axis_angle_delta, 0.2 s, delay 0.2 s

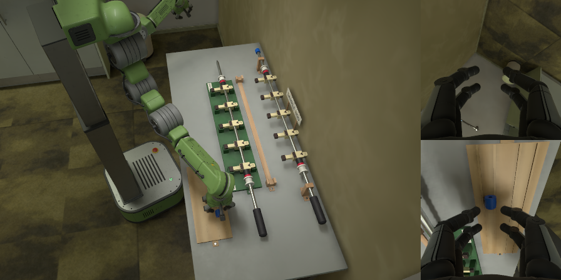R 174 -671 65, 4 13 -99, -94 34 0, 35, tips 18 -26 146, 18 25 147, -18 25 146, -18 -26 146. L 600 488 101, 35 51 -79, -91 0 -40, 41, tips 18 28 147, 18 -28 147, -18 -28 146, -18 28 147. Base. Camera -82 -1095 1231, 27 50 -82, 87 -49 -1

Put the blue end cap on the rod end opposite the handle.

right position: 0.1 0.0 -1.3; rotation: -0.22 -0.43 0.88 0.9; gripper: 3.5; thumb: 0.0 0.0 0.0; index: 0.0 0.1 -0.1; middle: 0.0 0.0 0.0; ring: 0.0 0.0 0.0
left gripper: 4.1; thumb: 0.0 0.0 0.0; index: 0.0 0.0 0.0; middle: 0.0 0.0 0.0; ring: 0.0 0.0 0.0
base: 0.0 0.0 0.0
